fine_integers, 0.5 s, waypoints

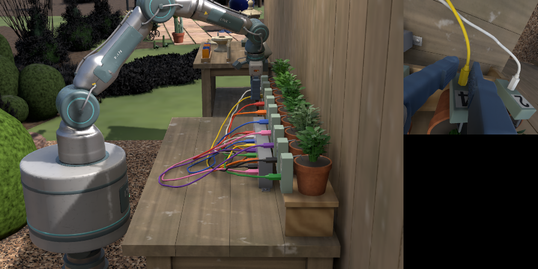R 634 292 141, 2 23 -97, 6 97 23, 21. Base. Camera 425 -1588 610, 0 95 -31, 100 -1 -3
63413,29199,14089,944,31041,3635,2149,0,0,0

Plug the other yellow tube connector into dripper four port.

56413,26994,18388,976,31072,3598,6149,7,-2,-3
